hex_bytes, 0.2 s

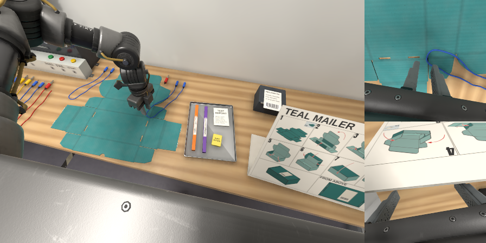R 648 444 229, 0 100 0, -98 0 20, 110. L -161 568 416, 0 100 0, 45 0 89, 24. Base. Camera 640, 0 85 53, 100 0 0

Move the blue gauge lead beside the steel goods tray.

8008008008008008000007F98028077FD8077EECF4800800800
